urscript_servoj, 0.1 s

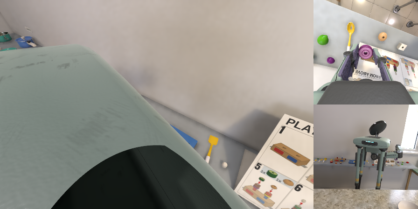R joints 90 100 -79 95 -79 99 -32, 616 -347 127, 0 0 -100, -63 78 0, 38. Torso joints 619. Base. Camera 202 67 551, 40 59 -70, 83 -56 0
servoj([1.5726, 1.7473, -1.3855, 1.6572, -1.3770, 1.7343, -0.5611])
rq_move(175)
set_torso([0.619])
set_base([0.000, 0.000, 0.0000])

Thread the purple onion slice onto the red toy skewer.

servoj([1.5732, 1.7482, -1.3844, 1.6599, -1.3769, 1.7341, -0.5589])
rq_move(194)
set_base([-0.003, 0.007, -0.0001])
